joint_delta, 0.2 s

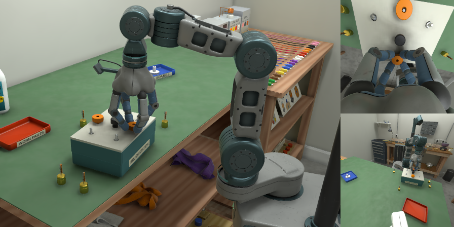R joints -45 33 -7 93 -3 94 151, 458 180 1168, 1 0 -100, -72 -69 -1, 26, tips 0 -22 158, 22 0 158, 0 23 158, -24 0 158. Torso joints 595. Base. Camera 151 1064 1653, 21 -87 -44, -97 -25 5

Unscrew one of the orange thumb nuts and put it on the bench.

R523474495509457499378483t500509495i488500494m500489495r515500493 B500500500
